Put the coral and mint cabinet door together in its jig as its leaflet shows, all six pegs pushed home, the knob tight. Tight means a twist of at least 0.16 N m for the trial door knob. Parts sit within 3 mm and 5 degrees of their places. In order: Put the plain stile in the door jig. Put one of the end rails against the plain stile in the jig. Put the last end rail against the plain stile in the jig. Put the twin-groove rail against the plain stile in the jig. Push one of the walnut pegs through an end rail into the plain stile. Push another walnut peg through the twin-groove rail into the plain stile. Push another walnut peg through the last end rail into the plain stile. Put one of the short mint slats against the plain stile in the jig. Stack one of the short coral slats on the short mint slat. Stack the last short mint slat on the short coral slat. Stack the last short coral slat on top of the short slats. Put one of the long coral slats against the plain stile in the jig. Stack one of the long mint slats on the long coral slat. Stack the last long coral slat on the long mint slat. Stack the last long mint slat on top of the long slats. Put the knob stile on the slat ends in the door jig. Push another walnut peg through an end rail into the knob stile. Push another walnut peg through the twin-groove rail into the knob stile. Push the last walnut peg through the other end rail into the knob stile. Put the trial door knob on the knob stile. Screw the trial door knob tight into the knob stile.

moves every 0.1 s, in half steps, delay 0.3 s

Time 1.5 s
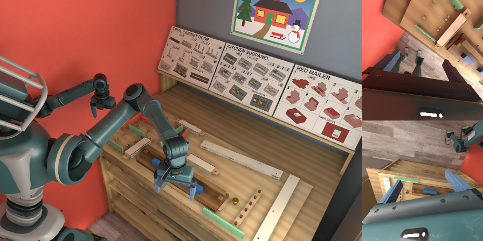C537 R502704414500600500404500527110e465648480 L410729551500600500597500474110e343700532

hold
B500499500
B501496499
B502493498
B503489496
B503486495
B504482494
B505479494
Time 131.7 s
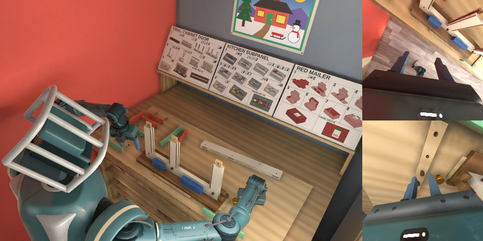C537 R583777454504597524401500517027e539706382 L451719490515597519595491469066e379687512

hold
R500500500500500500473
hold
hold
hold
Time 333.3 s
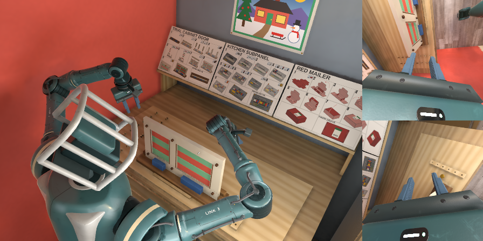C537 R572703466552581527496535406046e559669379 L455680505515597519413522457036e379657506

R521606492497522530500
R507608498496522528500
R498608501494522527500
R489610507494524527500
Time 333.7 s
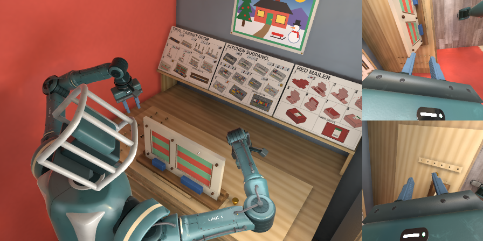C537 R580725463536591519473530408046e561679378 L455680505515597519413522457036e379657506

R484608510491524529500
R478606512490524526500e485544543
R475604513490524526500e481544551
R473596515491522524500
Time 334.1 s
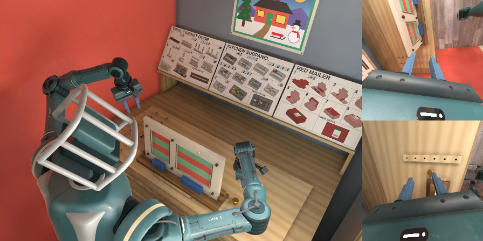C537 R578748464518598509453517414046e559690384 L455680505515597519413522457036e379657506

R475580513492518520500
R483548507495510511500
hold
hold
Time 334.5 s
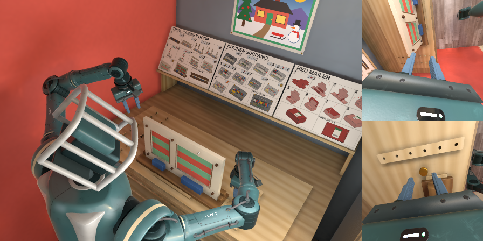C537 R573770467500600500437500423046e555700395 L455680505515597519413522457036e379657506

hold
hold
hold
hold
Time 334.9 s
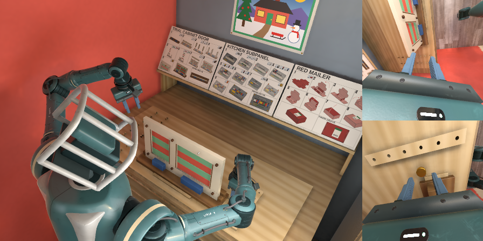C537 R572771467500600500437500423046e554701396 L455680505515597519413522457036e379657506

R499500502
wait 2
R500500500
hold
R502512501500502500500
R506536502
R506552500
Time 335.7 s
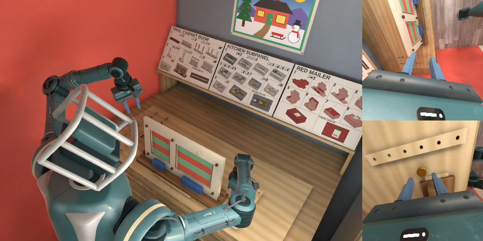C537 R572771467500600500437500423046e554701396 L455680505515597519413522457036e379657506

R504552499
R502538501
R499518502
hold
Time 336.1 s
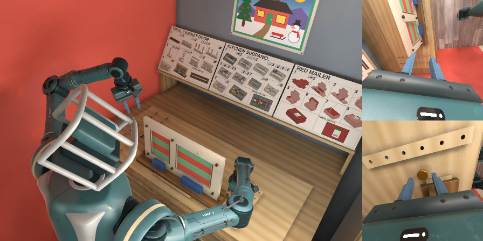C537 R573779467500600500436500423046e552705398 L455680505515597519413522457036e379657506

hold
R501500498500500500460
R501500498500500500460
R500500500500500500460
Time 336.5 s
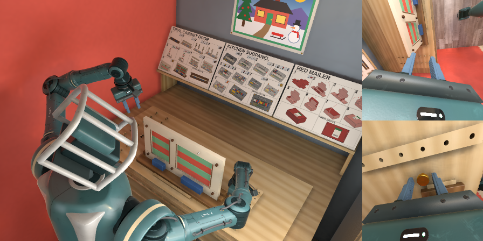C537 R573782468500600500436500423046e551707399 L455680505515597519413522457036e379657506

R500500500500502500467
hold
hold
R500494500
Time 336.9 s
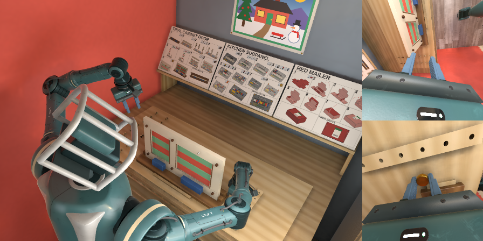C537 R573782468500600500436500424028e551707399 L455680505515597519413522457036e379657506

R500480500
R502462501
R500448500e512466493
R499454502e509472492
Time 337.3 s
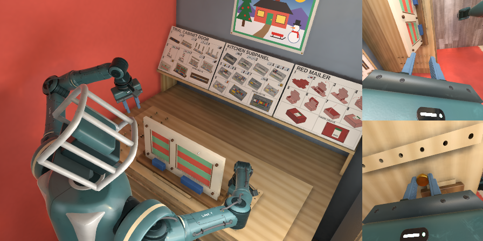C537 R573781467500600500435500424028e552706398 L455680505515597519413522457036e379657506

R500476500
R500496500500498500500
hold
hold
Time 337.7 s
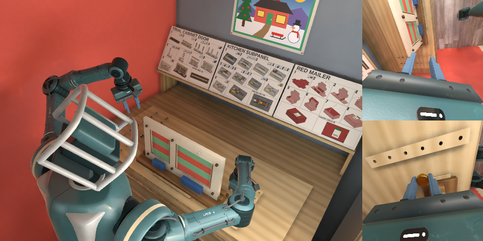C537 R573772468500600500435500424028e554701397 L455680505515597519413522457036e379657506

hold
R509470497508492494500
R517440493514482488500
R522420488518476482500
R522418488518474480500
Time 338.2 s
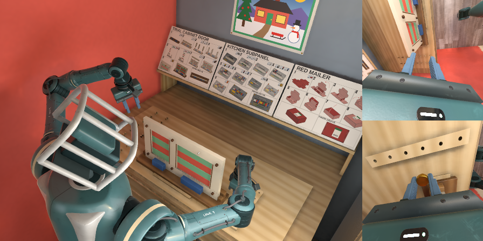C537 R573772468501600501437501423028e555700395 L455680505515597519413522457036e379657506

R522416490518472480500e521458444
R517416491517472480500
R516416490515474479500
R514414489515476477500
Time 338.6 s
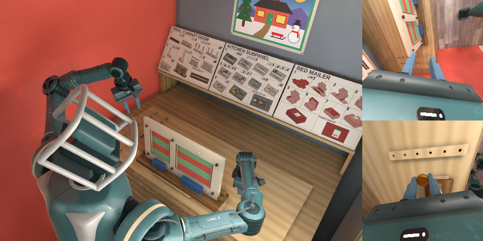C537 R578755465513598515453520414028e560692382 L455680505515597519413522457036e379657506

R509414490514476475500
R507414492514476475500
R502412492512476474500
R497414491512476474500e500474458
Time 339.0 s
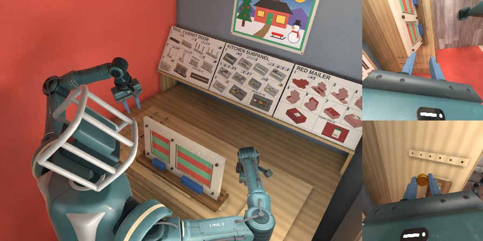C537 R581734463526591531478537410028e562686371 L455680505515597519413522457036e379657506

R490414493513478472500e498472464
R483416493511478472500
R472420496509478469500
R463424499509480469500
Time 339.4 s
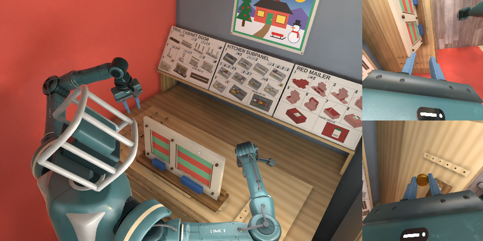C537 R581718461536583543499546411028e562680362 L455680505515597519413522457036e379657506

R449434503509482469500
R438446506509482469500
R428464510507482469500
R424480515508484467500
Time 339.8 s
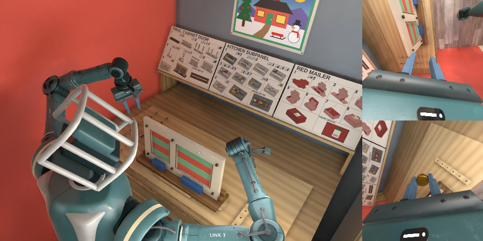C537 R574701461546570555523550417028e561677358 L455680505515597519413522457036e379657506

R421498520508484467500e498488533
R423512521506486466500e499492544
R426522524506488466500
R430532525506488466500
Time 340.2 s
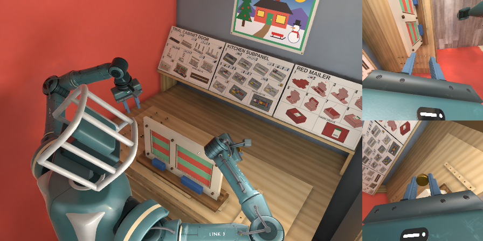C537 R556694464554553566548545424028e561675362 L455680505515597519413522457036e379657506

R436538527504488466500
R439542528505490464500
R441548528505492464500
R446552527505494464500
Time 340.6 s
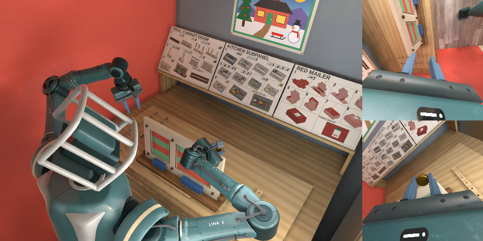C537 R543700469559538571563534430028e561676376 L455680505515597519413522457036e379657506

R451556529505494464500
R456558528505494464500
R461554526506496466500
R468548522504498472500
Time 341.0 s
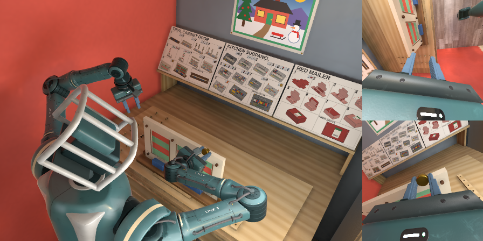C537 R531710475563519576574517435028e556683395 L455680505515597519413522457036e379657506

R481530513501500484500
R494510505500500494500
hold
hold
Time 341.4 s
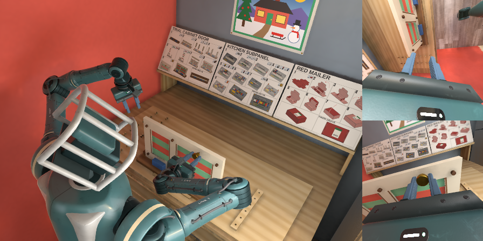C537 R523722481563502577577501437028e549690407 L455680505515597519413522457036e379657506

R503500505502500499500e496494505
R505502510505500497500
R507500512
R506500508
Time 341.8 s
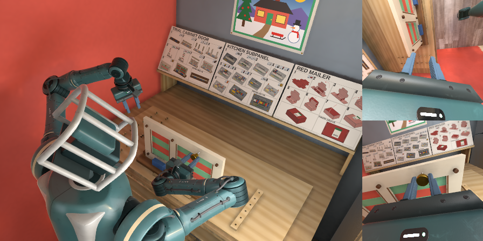C537 R523722481563500577577500437028e549690408 L455680505515597519413522457036e379657506

R505500506
R505500506501500498500
hold
hold
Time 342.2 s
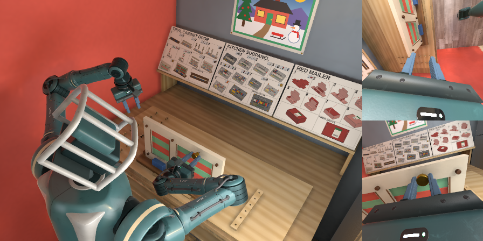C537 R525722483563499577577501437028e549690408 L455680505515597519413522457036e379657506

R500500500
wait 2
R503500505
R506500508
R505500506
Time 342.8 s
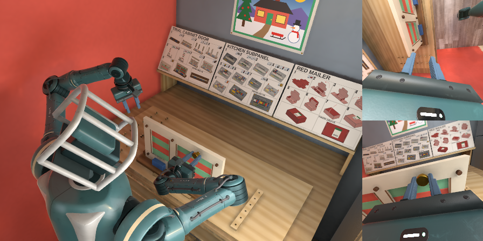C537 R525722483563498577577500437028e549690408 L455680505515597519413522457036e379657506

hold
hold
hold
hold
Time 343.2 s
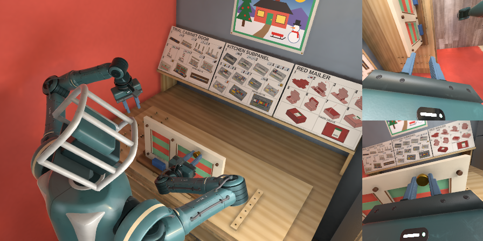C537 R526722484563498577577500437028e549690408 L455680505515597519413522457036e379657506

R499500498503500505500
R499500498518500522500
R500500500535500544500
R502498501552500564500
R500498500564500580500e508558473
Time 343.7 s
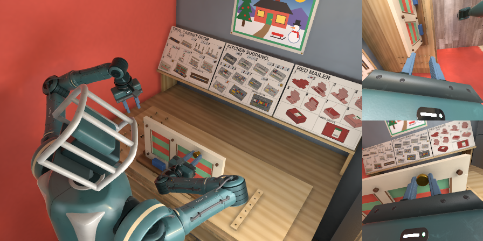C537 R525722484563498578577509437028e549691407 L455680505515597519413522457036e379657506

R500498500568498585500
R500498500570498586500
R502498501572500587500e496564472
R502498501570500586500
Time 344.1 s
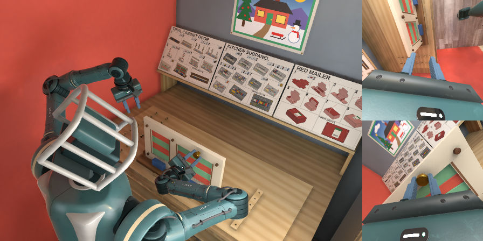C537 R525722484563499578556570456028e551703401 L455680505515597519413522457036e379657506

R500496500570498586500e489558474
R501498498570498586500
R500498500570500588500e484554476
R500498500570500586500
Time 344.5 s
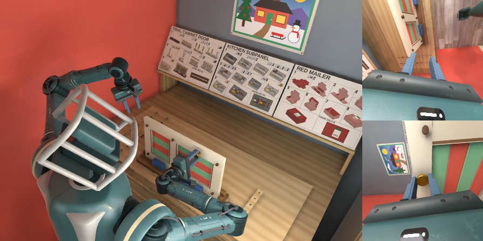C537 R526722484563498578498600504028e549717395 L455680505515597519413522457036e379657506

R500498500570500586500e475552478
R502498499570500586500
R502496499570500586500e471550479
R502498499572500587500
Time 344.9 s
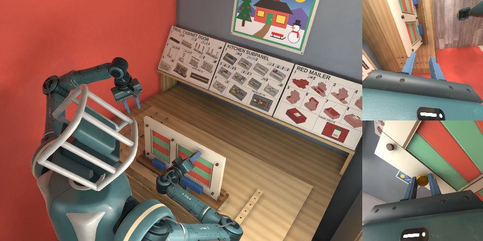C537 R525722484563499578441565549028e545729390 L455680505515597519413522457036e379657506

R502498501572500587500e463550483
R500498500570500586500
R501498498570500586500e457544485
R501498498570500586500
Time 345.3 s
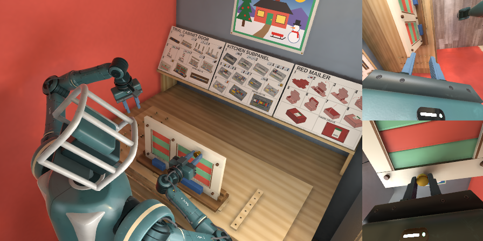C537 R526722484563499578424477561028e538740385 L455680505515597519413522457036e379657506

R500498500570500586500e451542483
R500498500571498584500
R500498500572498587500e446538486
R501498498569500583500
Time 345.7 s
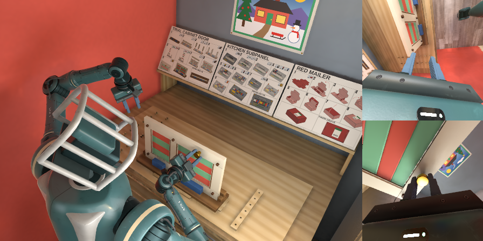C537 R526722484563499577454419537028e528749382 L455680505515597519413522457036e379657506

R501496498560500570500e432534490
R502496499545500553513e420534488
R502496499526500531500
hold
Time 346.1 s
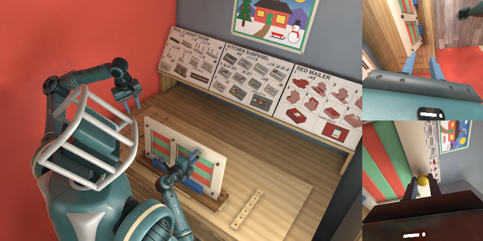C537 R526722484563499577516402486028e514757379 L455680505515597519413522457036e379657506

R500502500
hold
hold
hold
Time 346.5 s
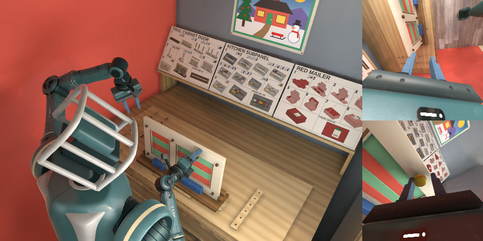C537 R526722484564499577525406478041e507760378 L455680505515597519413522457036e379657506

hold
hold
R498502499
hold
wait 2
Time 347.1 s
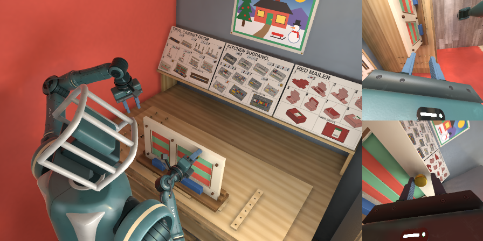C537 R526722484564498577524405478041e507760378 L455680505515597519413522457036e379657506

R499502504e485504500
R496504507497500497500e475506501
R496504505484500478500e487504500
R499500502467500457500
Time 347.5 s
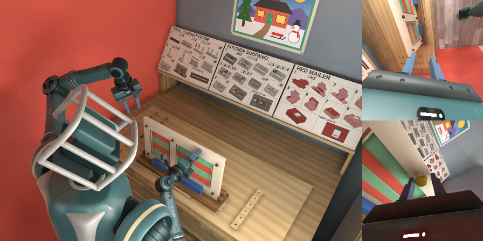C537 R526723485563499577524405478041e506760378 L455680505515597519413522457036e379657506

R500498500450500437500
R500498500438502423500e567474508
R500500500433502417500
R500500500431502417500e567466512
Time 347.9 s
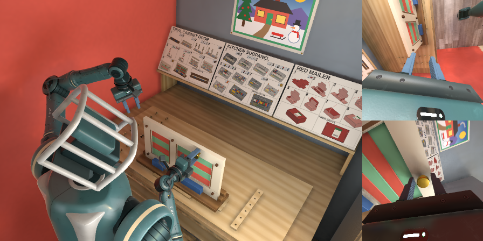C537 R525723485563498578488401507041e508760379 L455680505515597519413522457036e379657506

R500500500430502414500
R500500500432502415500e559462514
R500500500432502415500
R500500500431502417500e551458518
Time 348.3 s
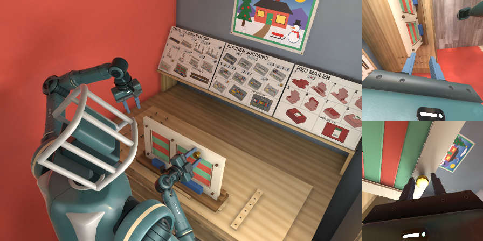C537 R525723485563498577436442551041e523753381 L455680505515597519413522457036e379657506

R500500500431502417500
R500500500430502414500e545454518
R499500502430500414500
R500500500432500415500e538452520
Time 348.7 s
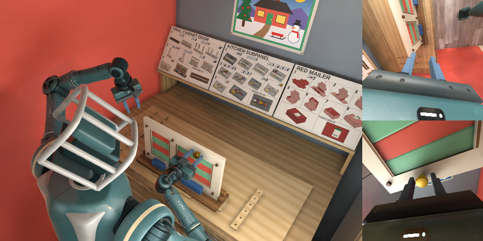C537 R525723485563498577424519563041e534744384 L455680505515597519413522457036e379657506

R500500500432502415500
R500500500432502415500e530450524
R500500500432502415500
R500500500434502415500e524446524
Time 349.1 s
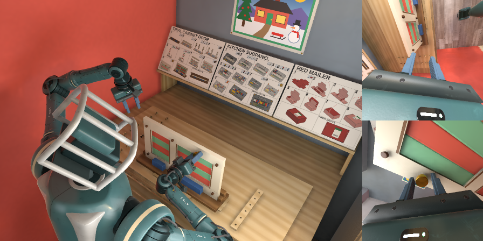C537 R526723485563498578453579540041e542734388 L455680505515597519413522457036e379657506

R500500500432502415500
R500500500432502415500e520442525
R498500499432502415500
R500500500431502417500
